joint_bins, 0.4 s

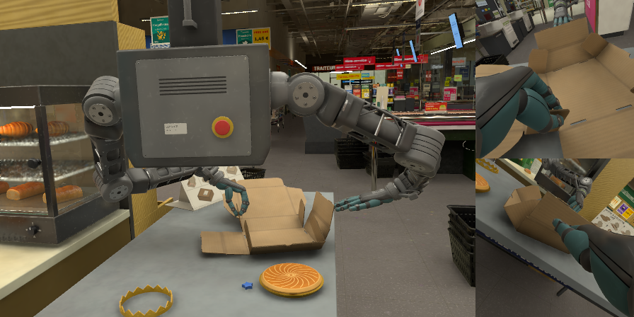R joints 1 65 -19 69 128 -80 -113, 382 -470 878, 4 33 -94, 13 94 33, 28, tips 55 104 74, 27 141 100, 4 153 102, -17 145 97. L joints 33 19 -52 87 74 -67 -29, 436 -43 903, -31 -15 -94, -26 96 -7, 1, tips 15 -36 124, 21 -51 125, 4 -54 125, -12 -55 122. Torso joints 455. Base. Camera -947 -169 1344, 98 9 -17, 8 -100 -4

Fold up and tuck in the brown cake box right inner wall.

128 128 128 128 128 128 128 74 128 128 128 128 128 128 128 128 128 128 128 128 117 138 117 163 88 149 141 0 129 123 126 128 133 126 129 132 126 128 129 127 128 128 128 128
